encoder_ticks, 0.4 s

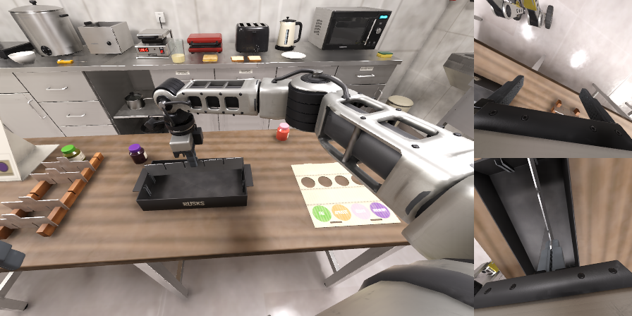R joints 86 10 -93 66 -94 88 -16, 516 -35 953, -2 -6 -100, 96 -29 0, 1. L joints 111 82 -99 134 -80 97 -128, 300 300 1060, 0 0 -100, 0 100 0, 110. Torso joints 458. Base. Head -20 44. Camera 117 -29 1335, 67 -25 -70, -34 -94 0
3021,2157,991,2801,983,3050,1866,1,3309,2979,926,3567,1143,3148,593,110,458,0,0,2048,1819,2550

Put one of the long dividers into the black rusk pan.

2988,2186,988,2831,963,2991,1870,0,3309,2980,926,3567,1143,3148,592,110,458,0,0,2048,1819,2550
